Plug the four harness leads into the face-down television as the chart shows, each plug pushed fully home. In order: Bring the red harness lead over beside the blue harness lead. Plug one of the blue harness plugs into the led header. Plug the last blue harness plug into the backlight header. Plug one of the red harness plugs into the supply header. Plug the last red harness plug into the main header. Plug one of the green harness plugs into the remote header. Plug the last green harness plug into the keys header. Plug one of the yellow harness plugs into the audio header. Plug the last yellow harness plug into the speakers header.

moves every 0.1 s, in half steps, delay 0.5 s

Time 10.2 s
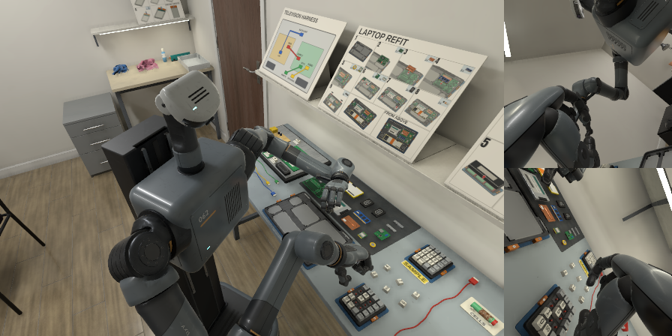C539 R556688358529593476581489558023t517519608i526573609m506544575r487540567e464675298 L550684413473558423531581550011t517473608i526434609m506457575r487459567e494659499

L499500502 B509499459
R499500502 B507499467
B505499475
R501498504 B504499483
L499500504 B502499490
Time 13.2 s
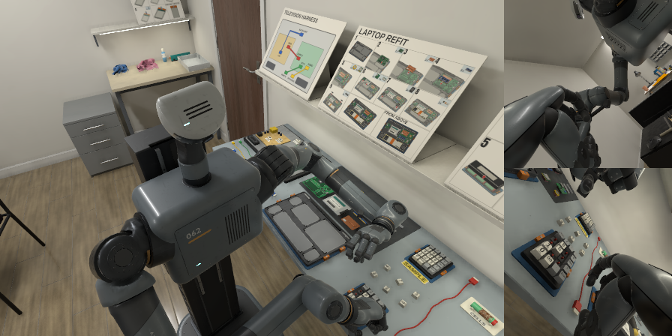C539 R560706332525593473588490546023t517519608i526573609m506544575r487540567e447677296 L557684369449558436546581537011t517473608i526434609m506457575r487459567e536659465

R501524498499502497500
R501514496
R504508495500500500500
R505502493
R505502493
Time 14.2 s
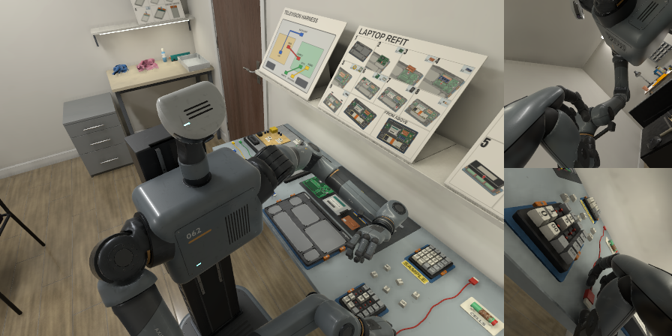C539 R567719326525593472589490544022t517520607i526573609m506544575r487540567e450678299 L557684369449558436546581537011t517473608i526434609m506457575r487459567e536659465

hold
Rt500500501
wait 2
R501502498t501504501i500495500
hold
R501502498t501504500i500495500
Ri500495500
R500502500t500502500i499495500
Rt500502500i499495500
Rt500503500i499495500
Rt500504500i499495500
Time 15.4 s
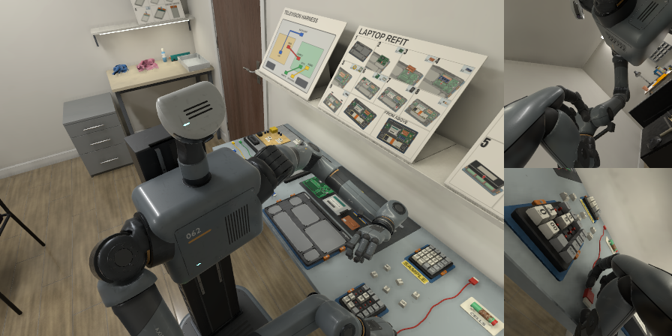C539 R567719326525593472589490544018t517522608i526569609m506544575r487540567e450678299 L557684369449558436546581537011t517473608i526434609m506457575r487459567e536659465

R500498500i500500501
R500496500t501503499i500497498m500500499r500500499
R500488500t502507497i500493495m500500497r500500497
R502478501t501508497i499491495
R508462503t501504498i500494497m500500497r500500497
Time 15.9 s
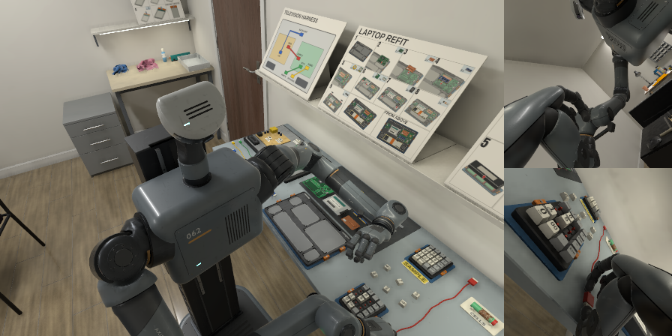C539 R567719326525593472589490544011t517526607i525562609m506544575r487540567e450678299 L557684369449558436546581537011t517473608i526434609m506457575r487459567e536659465

R511448506t501503498i500496498m500500497r500500497
R512444508m500500497r500500497
R511448506m500500497r500500497
R509460505m500500497r500500497
R506474502
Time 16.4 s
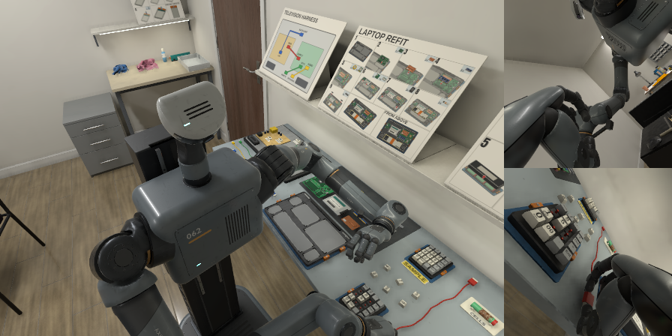C539 R567717326525593472589490544009t517527608i525562609m506544573r487540564e450677299 L557684369449558436546581537011t517473608i526434609m506457575r487459567e536659465

R502488501m500500497r500501498
hold
hold
R502486501501498498500m500501498r500501499
R505468504503496497500
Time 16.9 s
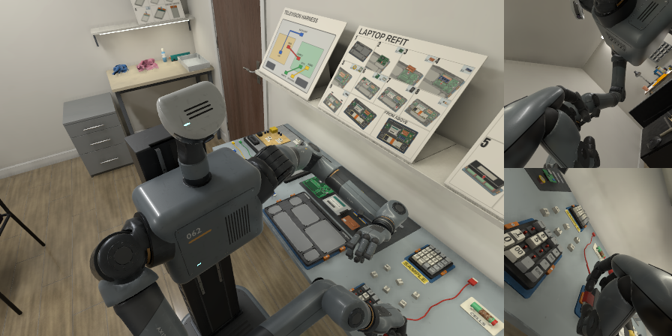C539 R570703328525593472589490544009t517528608i525562609m506544568r487540560e455673297 L557684369449558436546581537011t517473608i526434609m506457575r487459567e536659465

R509442505505492493500
R513418507506490489500e513458469
R514406507506488489500e516438455
R516402508506488489500i499495498r500501499e518424453
R516402508508488488500e514434465
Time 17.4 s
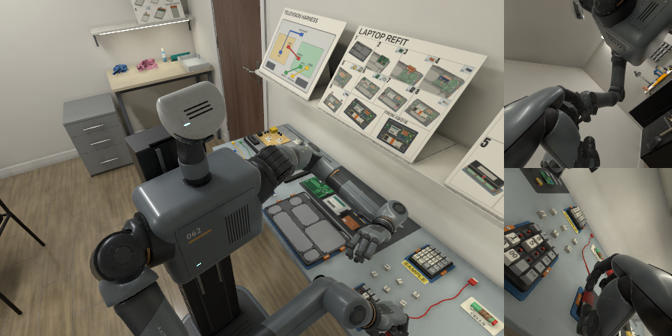C539 R570701328525593472589489545009t517528608i525562609m506544565r487542558e455672297 L557684369449558436546581537011t517473608i526434609m506457575r487459567e536659465

R514400507508488488500e513452481
R514400509508486488500
R514402507506486489500t500502498
R515408505506488489500
R513416507506490489500
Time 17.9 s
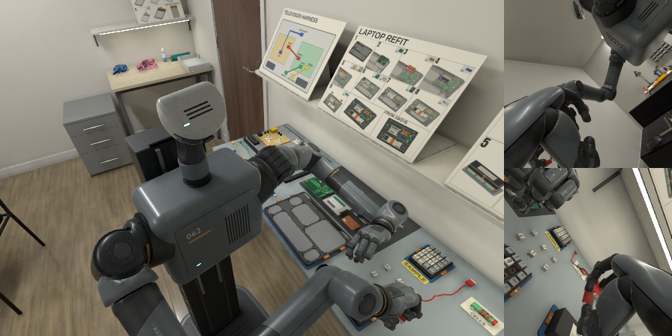C539 R574679330536591480583479552009t517528608i525562609m506545564r486542557e459659289 L557684369449558436546581537011t517473608i526434609m506457575r487459567e536659465

R507430505505492491500
R504442501505492493500
R502448501505494493500
R500452500504494495500
R500458500504494495500
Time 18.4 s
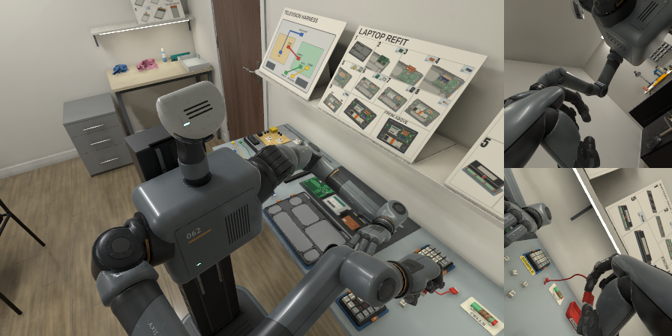C539 R579652333547588491573467560009t517528608i525562609m506545564r486543556e463647285 L557684369449558436546581537011t517473608i526434609m506457575r487459567e536659465

R500466500504496495500
R500472500501496496500
R500474500501496496500
R500472500
R500472500501498496500
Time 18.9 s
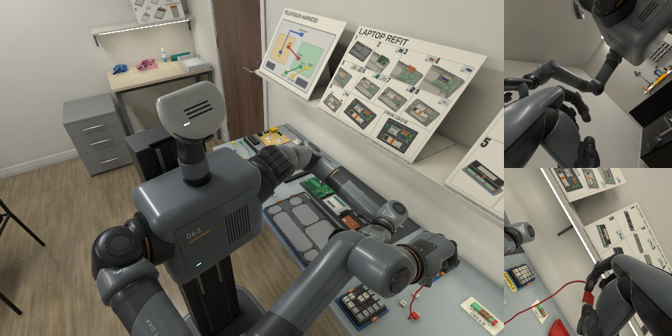C539 R580634334554584499565459564009t517528607i525562609m506545564r486543556e466640284 L557684369449558436546581537011t517473608i526434609m506457575r487459567e536659465

R500464500503496497500
R498456499504494495500
R498450499502492494500
R498448499503492492500
R499448502505494493500
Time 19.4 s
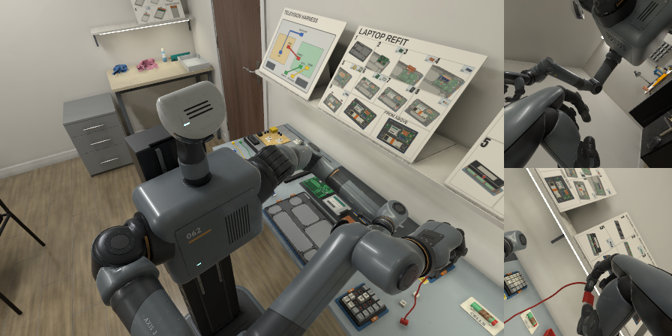C539 R581627334556583502562456565009t517528607i525562609m506545564r486543556e466637284 L557684369449558436546581537011t517473608i526434609m506457575r487459567e536659465

R500452500504494495500
R500464500503496497500
R500478500503498497500
R500488500
hold
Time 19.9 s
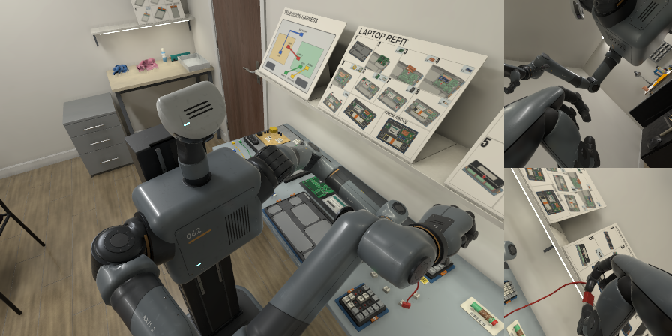C539 R580615334560580507556452567009t517528607i525562609m506545564r486543556e468633285 L557684369449558436546581537011t517473608i526434609m506457575r487459567e536659465

hold
hold
hold
hold
hold
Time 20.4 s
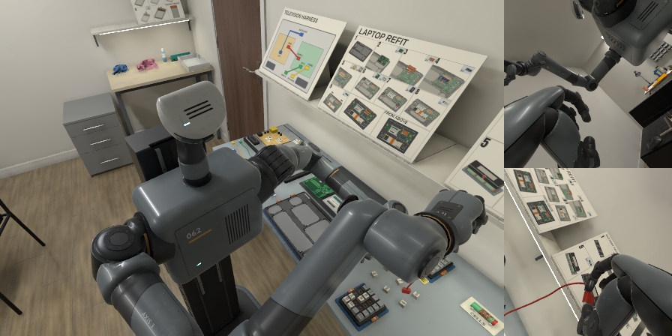C539 R581606334562577511552448568009t517528607i525562609m506545564r486543556e469629285 L557684369449558436546581537011t517473608i526434609m506457575r487459567e536659465

hold
hold
hold
hold
hold
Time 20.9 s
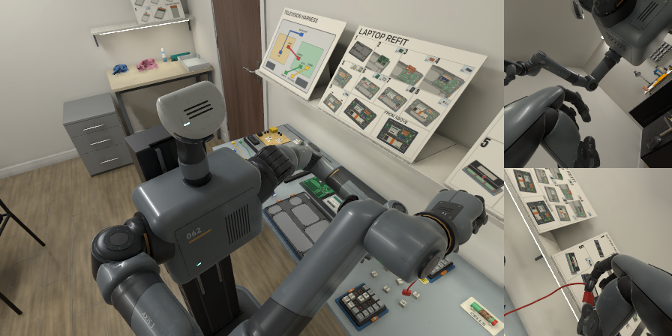C539 R581606334563577511552448568009t517528607i525562609m506545564r486543556e469629285 L557684369449558436546581537011t517473608i526434609m506457575r487459567e536659465

hold
hold
hold
hold
hold
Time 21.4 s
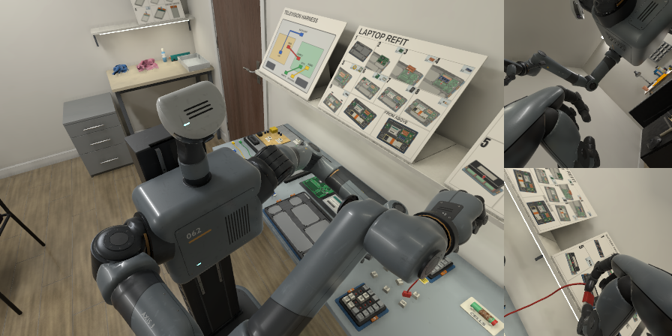C539 R581607334562577511552448568009t517528607i525562609m506545564r486543556e469629285 L557684369449558436546581537011t517473608i526434609m506457575r487459567e536659465

hold
hold
hold
hold
hold
hold
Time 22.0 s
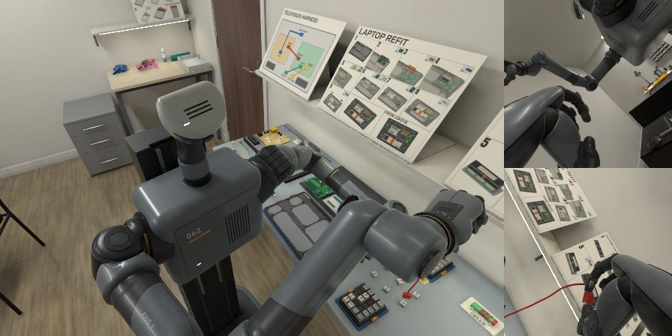C539 R581607334562577511552448568009t517528607i525562609m506545564r486543556e469629285 L557684369449558436546581537011t517473608i526434609m506457575r487459567e536659465

hold
hold
hold
hold
hold
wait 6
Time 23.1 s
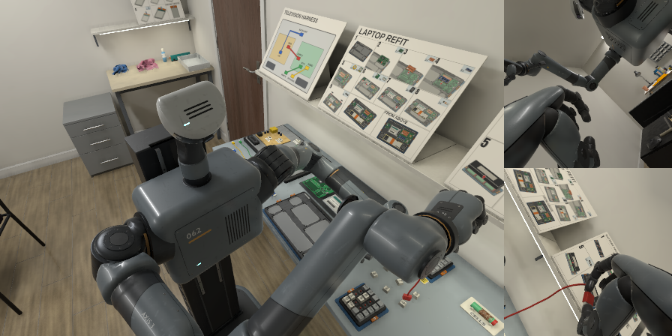C539 R581607334562577511552448568009t517528607i525562609m506545564r486543556e469629285 L557684369449558436546581537011t517473608i526434609m506457575r487459567e536659465

B497500500
B490500500
B481500500
R494496506498500499500 B472500500
B464500500
B457500500
B450500500
B445500499
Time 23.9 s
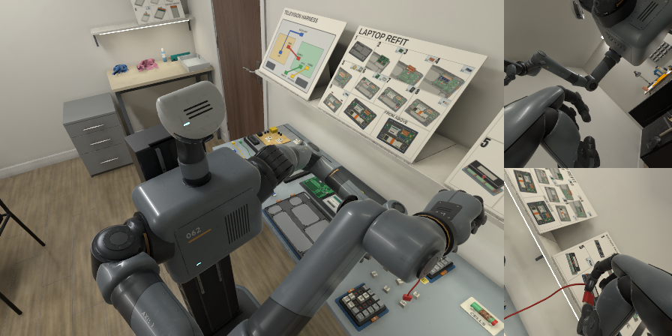C539 R580607335562577511552448568009t517528607i525562609m506545564r486543556e468629287 L556685370449558436546581537011t517473608i526434609m506457575r487459567e535659467

B440500499
B436500500
B433500500
B432500500
B431500500
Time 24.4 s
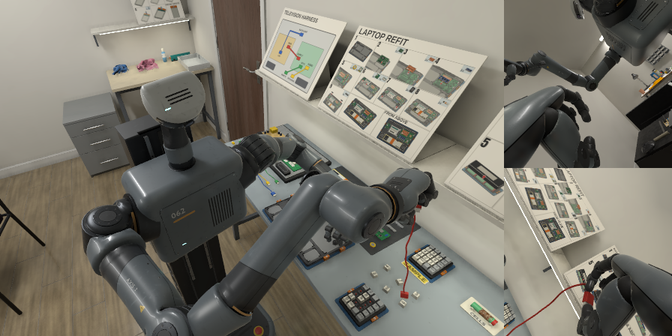C539 R567607352562577511552448568009t517528607i525562609m506545564r486543556e455629303 L543684387449558436546581537011t517473608i526434609m506457575r487459567e522659483

B432500500
B434500500
B436500500
B440500500
B445500500
